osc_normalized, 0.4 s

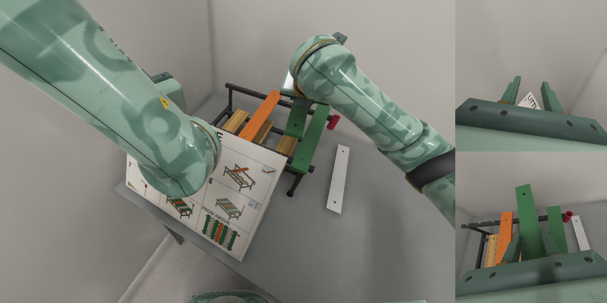R 572 -219 246, 64 -29 -71, -42 -91 -1, 39. L 460 164 376, 81 59 1, 59 -81 1, 43. Base. Camera 161 -3 540, 63 -3 -78, -4 -100 0

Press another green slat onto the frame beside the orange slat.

[0.203, 0.519, -0.100, 0.002, 0.004, -0.136, 0.47, 0.000, 0.000, 0.000, 0.000, 0.000, 0.000, 0.22, 0.000, 0.000, 0.000]
